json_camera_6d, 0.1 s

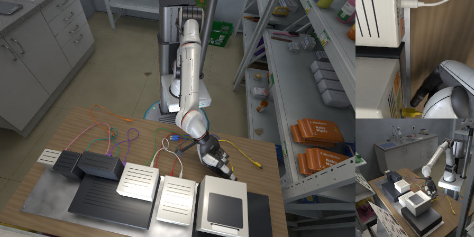R 209 236 701, 72 65 -24, -3 38 93, 14, tips 21 41 177, 22 91 178, 9 62 106, -14 57 94, -31 55 85. Base. Camera 810, 5 -57 -82
{"arm": {"position": [0.209, 0.236, 0.701], "rotation": [-0.691, 0.661, -0.291, -0.031, 0.376, 0.926], "gripper": 0.014, "thumb": [0.021, 0.041, 0.177], "index": [0.022, 0.091, 0.178], "middle": [0.009, 0.062, 0.106], "ring": [-0.014, 0.057, 0.094], "little": [-0.031, 0.055, 0.085]}, "base": [0.000, 0.000, 0.000]}

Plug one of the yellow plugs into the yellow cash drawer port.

{"arm": {"position": [0.211, 0.234, 0.703], "rotation": [-0.699, 0.613, -0.369, -0.176, 0.352, 0.919], "gripper": 0.015, "thumb": [0.022, 0.041, 0.177], "index": [0.022, 0.092, 0.178], "middle": [0.009, 0.061, 0.106], "ring": [-0.014, 0.057, 0.094], "little": [-0.029, 0.055, 0.084]}, "base": [0.000, 0.000, 0.000]}
